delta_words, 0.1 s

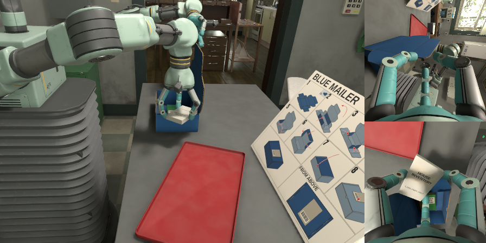R 2 363 746, 0 100 -1, -85 0 53, 73, tips 0 -48 147, 37 23 146, -35 22 146. L 67 186 1049, 8 38 -92, 52 -81 -29, 38, tips 0 27 147, 23 -14 146, -23 -13 147. Base. Camera 1308, 2 47 88, 100 -4 0

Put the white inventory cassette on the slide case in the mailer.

R left 11 up 4 away 75 ccw 17 close 14t500517497i486486496m513488496 L right 0 open 1t500500500i500500500m500500500 B500500500
